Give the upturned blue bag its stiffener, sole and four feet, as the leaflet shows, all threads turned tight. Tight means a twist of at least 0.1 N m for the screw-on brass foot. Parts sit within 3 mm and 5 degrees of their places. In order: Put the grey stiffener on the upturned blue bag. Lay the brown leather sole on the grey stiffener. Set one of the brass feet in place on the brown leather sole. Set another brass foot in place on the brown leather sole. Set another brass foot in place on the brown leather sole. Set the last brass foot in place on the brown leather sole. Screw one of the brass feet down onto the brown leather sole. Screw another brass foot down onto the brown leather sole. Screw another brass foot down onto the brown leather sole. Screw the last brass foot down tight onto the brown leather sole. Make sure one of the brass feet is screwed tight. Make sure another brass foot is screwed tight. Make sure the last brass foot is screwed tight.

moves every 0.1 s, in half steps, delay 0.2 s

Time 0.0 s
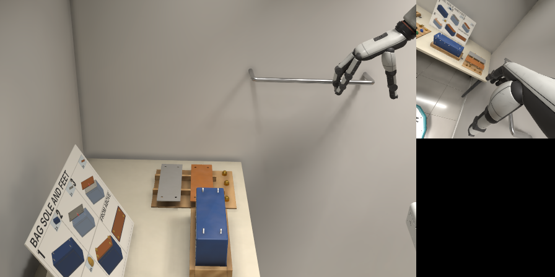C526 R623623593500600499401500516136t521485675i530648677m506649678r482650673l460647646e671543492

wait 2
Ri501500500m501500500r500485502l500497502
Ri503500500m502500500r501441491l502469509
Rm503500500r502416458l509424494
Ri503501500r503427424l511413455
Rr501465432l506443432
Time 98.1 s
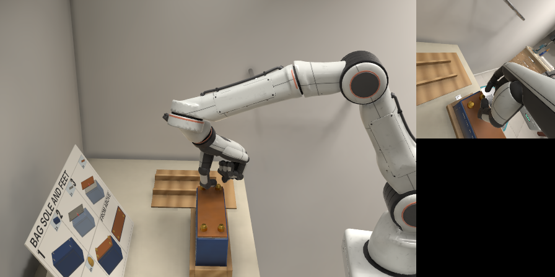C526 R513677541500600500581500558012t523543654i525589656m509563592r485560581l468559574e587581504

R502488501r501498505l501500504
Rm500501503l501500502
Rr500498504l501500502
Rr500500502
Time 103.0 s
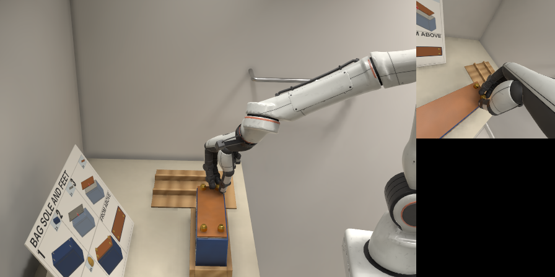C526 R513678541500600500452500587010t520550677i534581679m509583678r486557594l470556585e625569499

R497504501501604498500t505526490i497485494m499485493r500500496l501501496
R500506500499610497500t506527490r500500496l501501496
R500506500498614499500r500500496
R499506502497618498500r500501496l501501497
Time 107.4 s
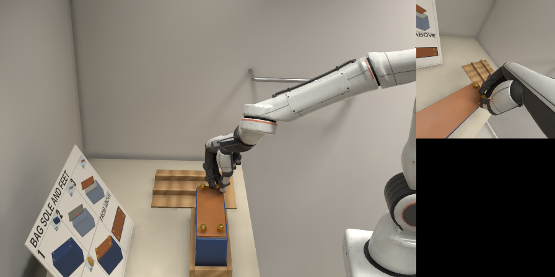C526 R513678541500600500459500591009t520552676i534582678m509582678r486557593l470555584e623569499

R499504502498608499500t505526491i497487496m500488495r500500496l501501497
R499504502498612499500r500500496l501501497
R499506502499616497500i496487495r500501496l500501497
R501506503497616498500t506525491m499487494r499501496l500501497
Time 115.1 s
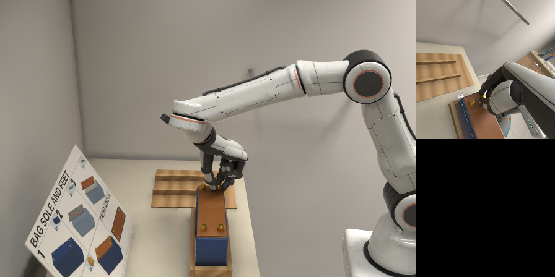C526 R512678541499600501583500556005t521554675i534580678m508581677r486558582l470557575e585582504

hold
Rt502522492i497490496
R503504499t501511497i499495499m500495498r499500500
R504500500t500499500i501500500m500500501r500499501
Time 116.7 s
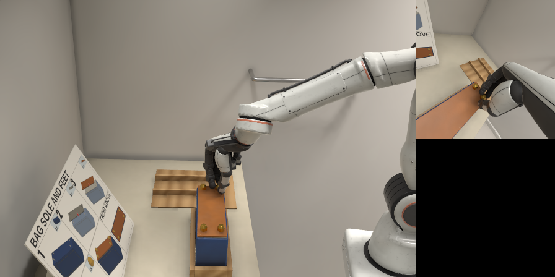C526 R513678541502600500450501587013t522548676i534582678m509582678r486557593l470555584e625569499

R500506500499572502500t502524493i498490496m499487496r500500496l501501496
R497504501499594502500t503525491i497489495m499486494r500500496
R499502502500600500500i497489496r500500496l501501496
R499504502500604500500t502522492r500500496l501501497
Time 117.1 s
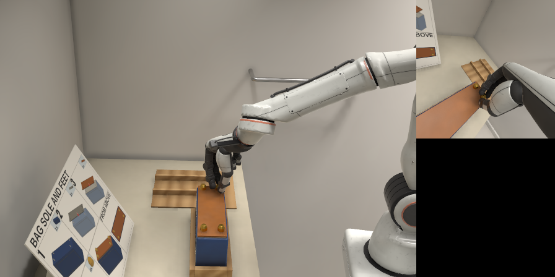C526 R513678541500600500463500593007t521552675i534579677m509582677r486557591l470556583e622570500

R499504502498610499500r500500496l501501497
R499504502498614499500r500501496l500501497
R501506503499618497500r499501496l500500497
R501504503497614498500t502517494i498491497m500490496l500500498
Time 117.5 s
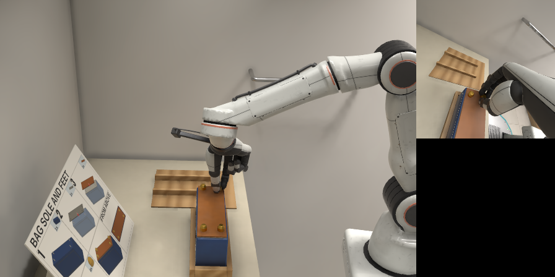C526 R512678541499600500537500593005t522553675i533579677m509581677r486557586l470557578e601574501

R502504501497576498500t501507498i499497499m500496499r500499500l501500500
R502500501498522499500t500499500i500501500m500501500r501499503l501500502
R503498499500462500500t500499500i500502500m500501500
R504498497500412500500t500499500i500502500m500502500
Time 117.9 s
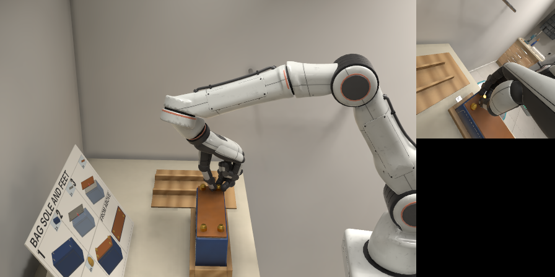C526 R512678541500600500590500543006t522553675i533579677m509581678r486558583l470558576e582584506

R504496497501390498500t500499500i500502500m500502500
R504496497503386499500m500502500
R503496499502390501500
R504494500502396501500t499500499
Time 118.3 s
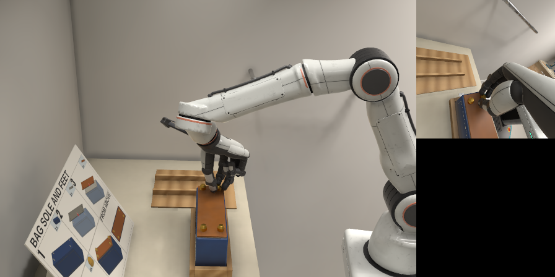C526 R512678541501600499557500582011t522550676i534582677m509583678r487557586l470557578e593577502

R504496500502398501500t499497501i500497501m500496500r499500508l500498507
R504496500501402503500t499497501
R506496501501414503500t499496501i500496500m500496500
R504502500501448503500t500504499i500498499m500499499r500501501l500500501
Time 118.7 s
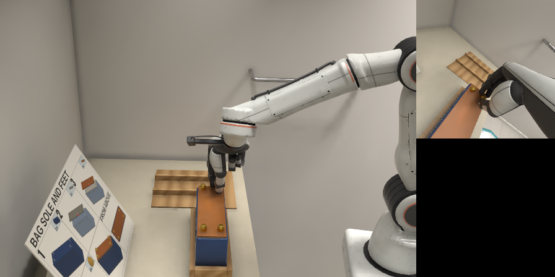C526 R512678541502600500479500598012t522550675i534582678m509584678r487557588l470557579e617570500

R502506501500492504500t501515496i498493497m500495497r500501497l500501497
R500506500498542503500t503525492i497489495m500490495r500500496l501500496
R500504500497578501500t503523492i497488495m500490495r500500496l501501496
R497504501498596499500t503522492i498487495m499488495r500500496l501501496
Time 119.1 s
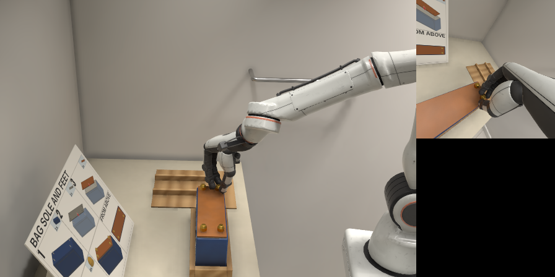C526 R513678541500600501443500582009t521551675i534580678m508581677r486557593l470556584e627569499

R497504501500604500500r500500496
R497504501501608498500r500501496l500501497
R498504503499612497500i497489496r500501496l500501497
R498504503498614499500
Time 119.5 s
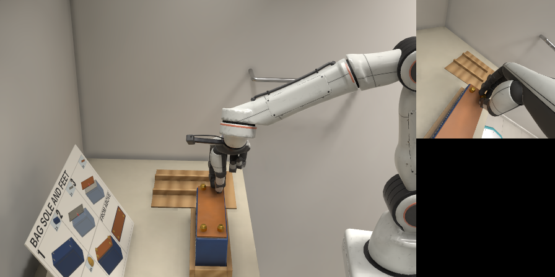C526 R512678541499600500504500600005t521553675i534578677m508580677r486557587l470557579e611571500

R501506503498618499500r499501496l500501497
R501506503498604499500t502514496i498493498m500493497r500500498
R501502503498562499500t500503499i500498499m500498499r500500501l500500501
R502500501498506499500t500499500i500501500m500501500
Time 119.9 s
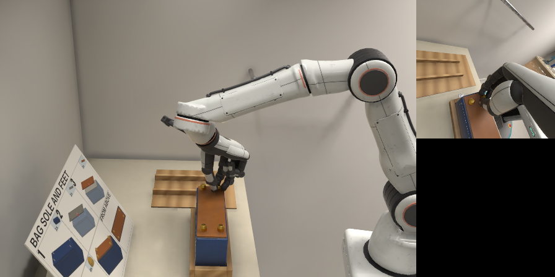C526 R512678541499600501577500564004t521553675i534578677m508580677r486558583l470558575e587580504

R503498499498446499500t500499500m500501500
R503496499500404500500t500499500i500502500m500502500
R503496499502388501500t500499500m500502500
R504496497502386501500
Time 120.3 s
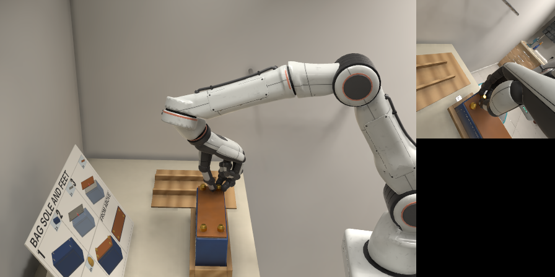C526 R512678541500600500582500557008t521551675i534580677m508581677r486558584l469558576e585582505

R504496497502392501500
R503496499502398501500t500497501i499500501m501500501r499499510l501497508
R504496500502400501500i499501501m501497501
R506496501501404503500
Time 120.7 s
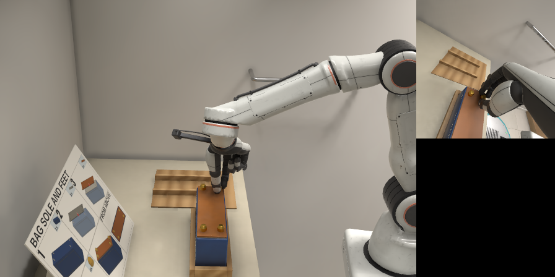C526 R512678541501600499512500599011t521550675i534581677m508583677r486558584l469558576e607572500

R503498502501424503500t501504499i500498499m500499499r500500502
R502502501501462503500t502514496i499492497m500496497r500501497l500501498
R500504500498508503500t503524492i498487495m500492495r500500496l501500496
R500504500498556503500t503523492i497487495m500490495r500500496l501501496
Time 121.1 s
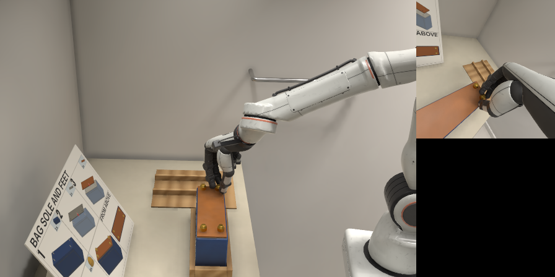C526 R513678541501600500445500584013t521548676i533583678m509581678r486557594l470555584e626569499

R497504501499586502500i497487495m499490495r500500496l501501496
R496504503500598500500r500500496l501501496
R496504503500604500500r500501496
R496504503498610499500r500501496l500501497
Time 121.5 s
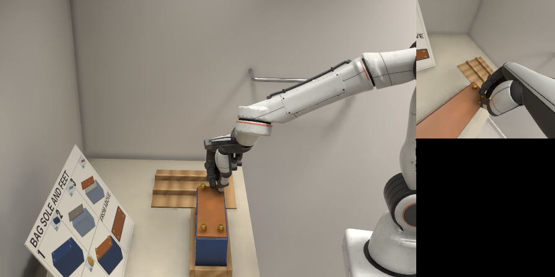C526 R513678540499600500473500596005t521554675i533580677m509580677r486557589l470556580e620570500

R498506503498612499500m500491496r500501496l500501497
R498506503498616499500
R500506504498618499500t503521492i498487496r500501496l500501497
R501506503498594499500
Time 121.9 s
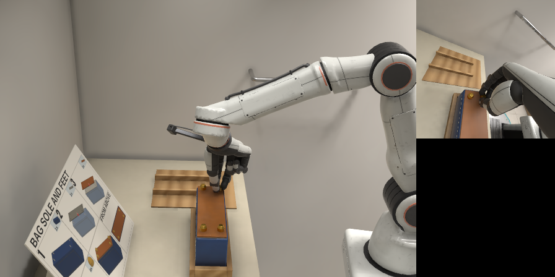C526 R512678541499600500549500587004t521554675i533580677m508580676r486558584l470558576e597576501

R501506503498548499500
Rt502518494i497489496r499502499l500501499
R502506501498502499500t502513496i498492497m500494498
Rt501508498i498495498m500496499r499501501l501500501
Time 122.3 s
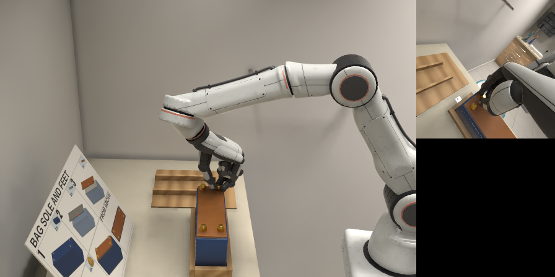C526 R512678541500600501591500541004t521554675i534579678m508580676r486559581l469559573e582584506

Rt501504499i499497499m501499500r500500503l501499503
Rt500502499i499498499r500500501l500499501
R502502501t500501500i500499500m500499500r500500499l500501499
R502500501500476500500t500500499i500501500m499500500l500501498
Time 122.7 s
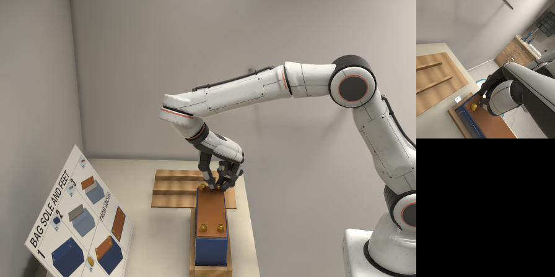C526 R512678541500600500591500541006t521553675i534579678m508580677r486560581l469559574e581584507

R501498498500428500500t500500499i500501500m499502500
R504496497502396501500t500499500i500502500m500503500r500500499
R504496497502388501500t500499500i500502500
R503496499502388501500t500499500
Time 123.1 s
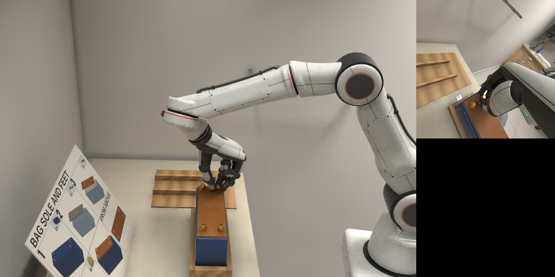C526 R512678541500600499578500563008t521551675i534581678m508580677r486559581l469560573e587581504

R503496499502394501500
R504496500502396501500t500499502i500497500m501499501r500498514l501496512
R504496500501402503500t500500502i500495500m501497501
R506498501501406503500t500501501i499500500l501497510
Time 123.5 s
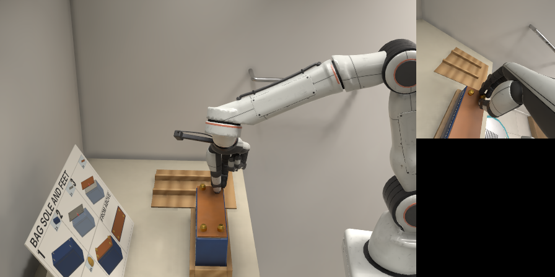C526 R512678541501600499516501599011t521550675i534583678m508583677r486559580l469560573e609572500

R503500502501434503500t500505500i499501500m500501500r500500503
R502504501t500505500m500502500
R500506500500524504500t500501500i500498500m500499500
R499506502499568502500t501510496i499492497m500492497r500500498l501501498
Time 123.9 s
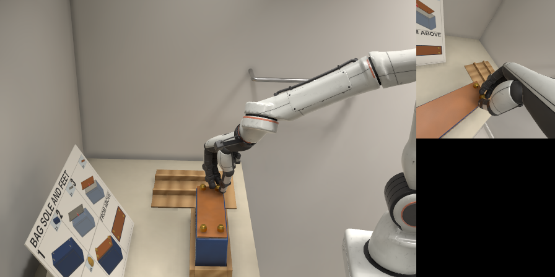C526 R513678541502600500446501584010t521550677i534582679m509581678r486557594l470555584e627569499

R498504503499592502500t503519493i498487495m499487495r500500496l501501496
R496504503500600500500t504525490i497485494m499486493r500500496
R497504501500606500500i497487495m499488494r500500496l501501496
R496504503501610498500t505525490r500500496l501501497
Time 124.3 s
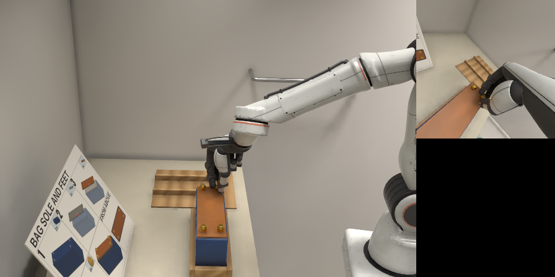C526 R513678540500600499477500597006t520553676i534581678m509580677r486557592l470556583e619570500

R498504503499612497500r500500496l501501497
R500506504498618499500t505524491r500501496l500501497
R501506507498616499500t504521493i498489496m500491496r500500497
R500504504498582499500t501509498i499495499m500497499r499500500l500499500
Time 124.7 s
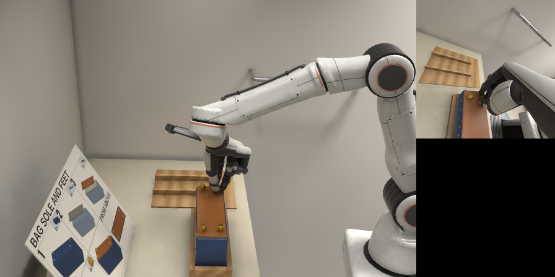C526 R512678540500600500554500584004t520554675i534581678m509578676r486557587l470557578e595577501

R502500505498532499500t500500499i500501500m500501500r500500502l500499502
R503500504500468500500t500499500m500501500
R502498501500414500500t500499500i500502500m500502500l501500501
R503496499500392500500t500499500i500503500m500503500
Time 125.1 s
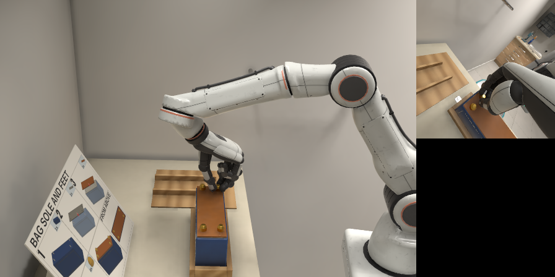C526 R512678541500600500591500542006t520552676i534581678m509579677r486557586l470557577e582584506

R503496499502388501500t500499500i500503500m500503500
R503496499503390502500t500499499
R504496500502394501500m500502500
R504496500502398501500t501503500i500496500m500503501r499499507l500498507
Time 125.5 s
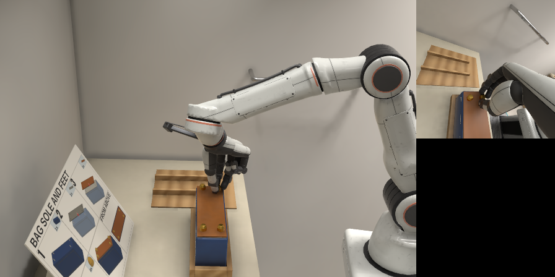C526 R512678541501600499540501592011t520550676i534584678m509581677r486558587l470557578e599575501

R504496500501402503500t501502501
R504498500501412503500i500496500l500499505
R503500502501446503500t500502501i500501500
R501504503500488504500t500504501
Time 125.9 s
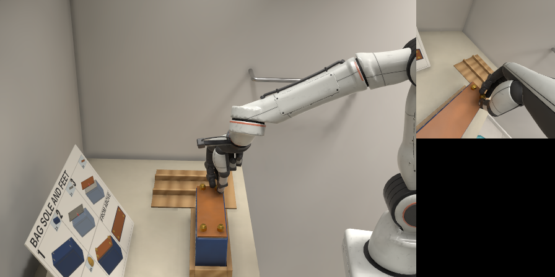C526 R513678541502600500463501593011t521551676i534583678m509584677r486557592l470555583e622570500

R499506502498538503500t500508498i499495499m500497499r500501499l500501499
R499506502499576502500t502517494i498489497m500492497r500500496l501501496
R496504503500596500500t504524490i497485495m500488495
R496504503500604500500r500500496l501501496
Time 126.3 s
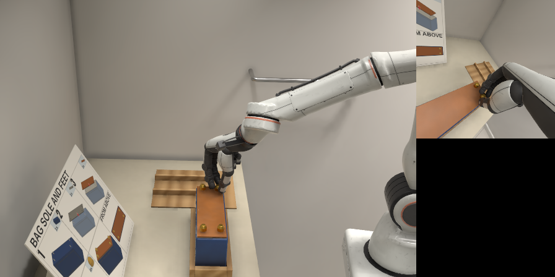C526 R513678540500600499451501587009t520554677i534584678m509585677r485557594l470555584e626569499

R498504503501606498500t505525490i497485495m499489496r500500496l501501496
R498504503499610497500r500501496
R500506504498614499500m499490496r500501496l500501497
R502506505498620499500t505523491i496487495m500492496r500501496l500501497
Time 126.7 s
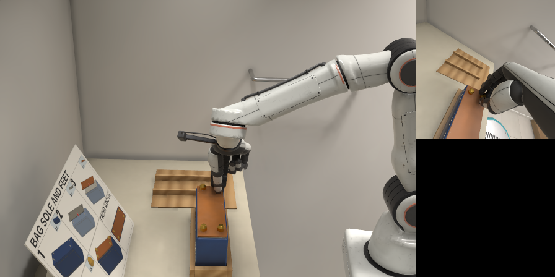C526 R512678540499600500522500598004t520555676i534581678m509581677r486557588l470557579e605573500

R502506505498610499500t503515495i497491497m500495498r500500498l500500498
R500504504498568499500t501505498i499498499m500498499r500500501l501499501
R503502504498512499500t500499500i501500500m500501500r500500503
R504500500499450497500i501501500m500502500r500500502
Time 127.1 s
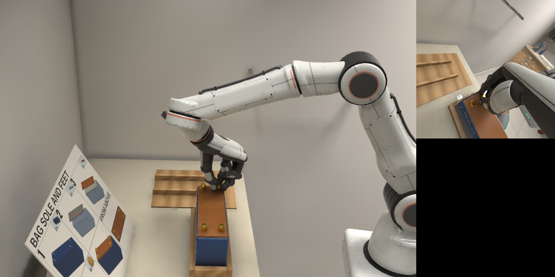C526 R512678541499600501582500557003t520556676i534580678m508580677r486558584l469558576e584583505

R503498499501406498500t500500499i500502500m500503500
R503498499502390501500t500499499i500503500m500504500
R504496500502388501500t500498500i500504500m500504501
R505496498502392501500i500504500
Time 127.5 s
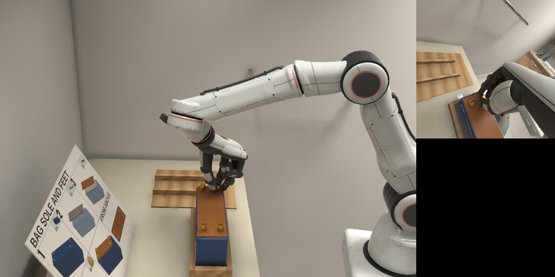C526 R512678541501600500570500572008t520552676i535582678m508582676r486557586l470557577e589579503

R504496500502396501500t501497501i499499500m501502501r500500507l500499507
R504496500502400501500i499495500m501497501r500500508
R504498500501402503500
R503498502501420503500i500497500m500496500
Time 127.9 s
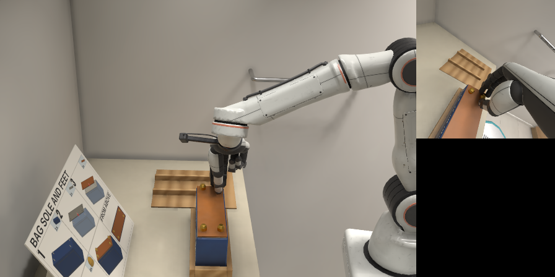C526 R512678541501600500495500600014t521550676i535585678m508586677r486557587l470556579e612571500

R503502502501458503500t500502499i499498499m500499499
R500506500500504504500t501513496i498493497m500495497r500500497l501500498
R500506500498552503500t502523493i497488496m499491496r500500496l501501496
R499504502497582501500t503525491i497486495m499489495r500500496
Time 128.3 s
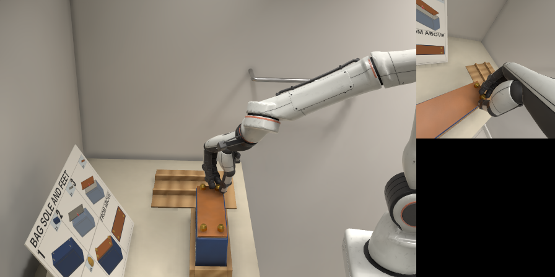C526 R513678541501600501442500581012t521548676i534582679m509582678r486557594l470556584e627569499

R497504501498596499500t503522492m499489495r500500496l501501496
R497504501500606500500t503520493r500500496l501501497
R499504502501608498500t503519493m500491496r500500496l500501497
R499504502499610497500r500501496l500501497
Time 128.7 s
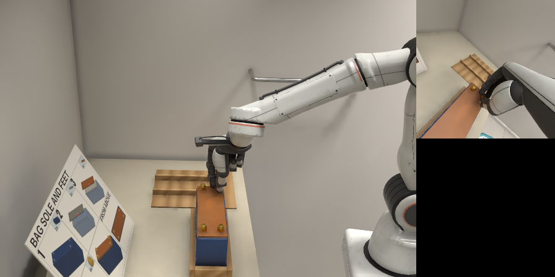C526 R512678541499600500489500599004t521555675i533580678m508581677r486557589l470557580e615570500

R500506504497616498500
R500506504497620501500t502519493r499501496l500501497
R501506503498598499500
R502506501498552499500
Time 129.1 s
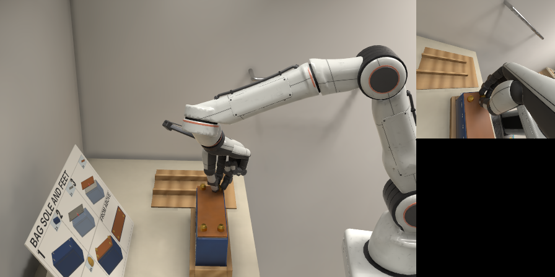C526 R512678541499600500565500576005t521554675i533580678m509580676r486558585l470558576e591578502

R502506501498516499500t503521493r500502498l500500498
hold
Rt502519493i498489496
Rt501511496i499494498m500495498
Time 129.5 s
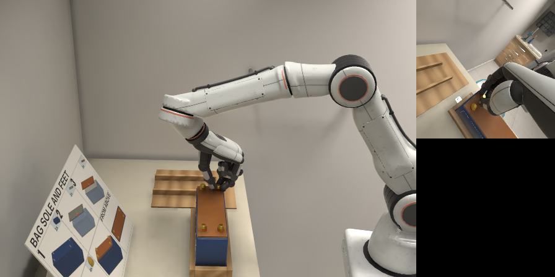C526 R512678541500600501591500541005t521554675i533580678m509580677r486558582l469559574e581584506

R503502499t500501500i500499500m500499500r500499501l500500501
R503500499500480500500t500499500i500501500m500501500
R503498499500434500500t500499500i500502500m500502500
R504498497500398500500t500498500i499502500m500503500
R504496497502386501500
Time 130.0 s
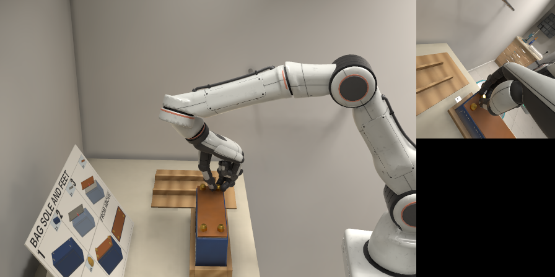C526 R512678541500600500588500547007t521552676i534581678m509581677r486559581l469559573e583583506

R503496499502390501500i500501500
R503496499502396501500t500500499
R504496500502398501500t500501501m500499501r500498512l502497511
R504496500501400503500t500502501m500497501
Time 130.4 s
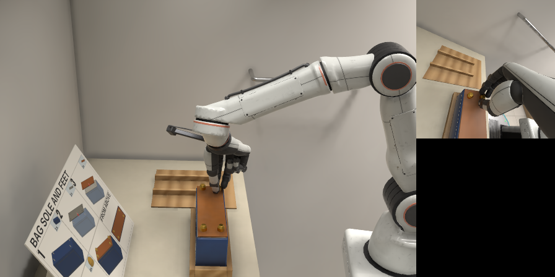C526 R512678541501600499527501596012t521550676i533583678m509584677r486559582l469559574e603574501

R504498500501404503500
R503500502503430504500t500504500m500495500
R503504504500470504500t499504499i499497499m500498499
R501506503498520503500t500514495i498491497m500494497r500501497l500500497
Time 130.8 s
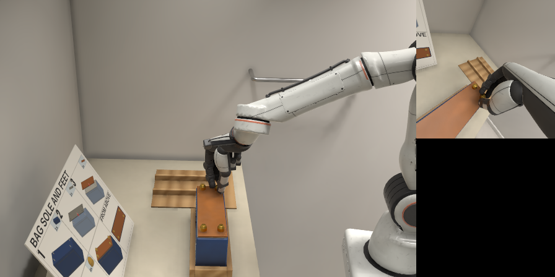C526 R513678540502600500453501588010t522552677i534584678m509582678r486557593l470556584e624569499

R499506502499564502500t501524490i498487495m499490494r500500496
R497504501502590501500t502525490i498486495m499489494r500500496l501500496
R496504503500600500500m499489495r500500496l501501496
R495504504500604500500r500500496
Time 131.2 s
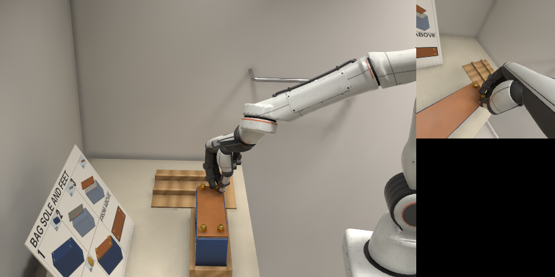C526 R513678540500600499460501591005t521555676i534582678m509580677r486557591l470556582e623569499

R497506505498610499500t503519493i497490496m501495498r500500496l501501497
R497506505498614499500t503514495i498493498m501498500r500501496l500501497
R499506506498618499500t502509497i498495499m501501501l500501497
R499506506498618499500t501505498i499497499m500502501l500501499
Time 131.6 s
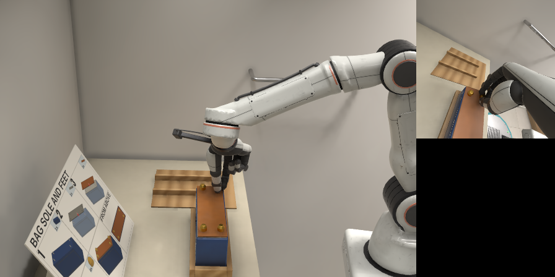C526 R512678540499600500533500594002t521555675i534581677m508577675r486557587l470557578e602574500

R502506505498586499500t500503499i499498499m500501500r500500501l500500501
R502502505t500501500i500500499m500500499r500499502
R503500504499474497500t500501500i500501500m500501500l501499501
R503498502501420498500t501500500i500502500m500502501
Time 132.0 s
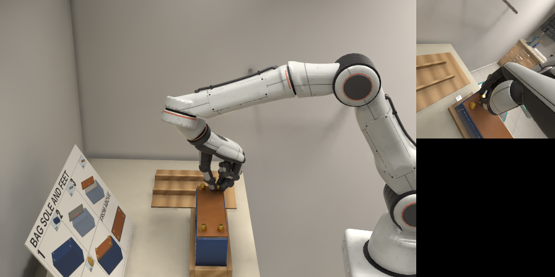C526 R512678541499600500590500544005t521553676i534582677m508577675r486558584l470558576e582583506

R504496500502392501500t500499499i500502500m500503501
R503496499502386501500i500503500m500504501
R502498501502390501500t500499499i500502500m500504500
R502496501502392501500i500501500m500502500
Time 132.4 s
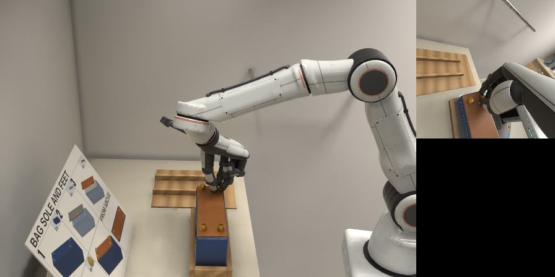C526 R512678541500600500560500580008t521552676i534584677m508578675r487557586l470557577e593577502

R504494500502400501500t500497501i500497501m501505502r499500508l500498507
R504496500501404503500
R503498502501408503500t500497501m501504502l500499506
R503500502501442503500i500497500
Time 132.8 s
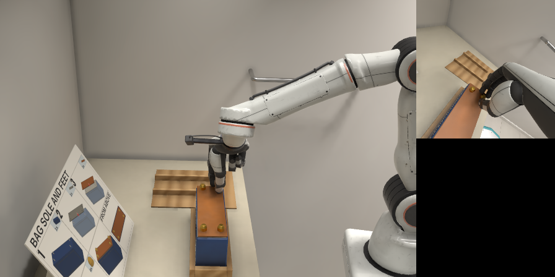C526 R512678541502600500483501599012t521550675i534585678m508582676r487557587l470556578e616570500

R503504502500482504500t501508498i499496498m500497499r500501499l500501499
R499506502498534503500t502519495i498491497m499492497r500500496l501501497
R499504502499574502500t503527491i497487495m499488495l501501496
R497504501500594500500t503521492r500500496l501501496
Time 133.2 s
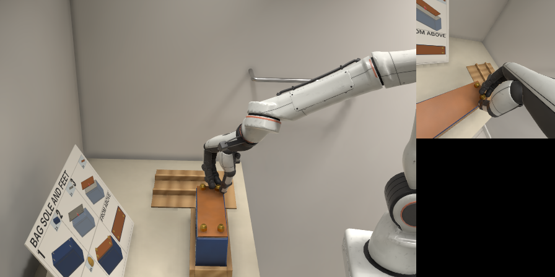C526 R513678541500600500442500581014t521548676i534583678m509585678r486557593l470555584e628569499

R496504503500602500500t503519493r500500496l501501496
R498504503498608499500i498488496m500492497r500501496
R498504503498610499500r500501496l500501497
R498504503498614499500m500493497r500501496l500500497
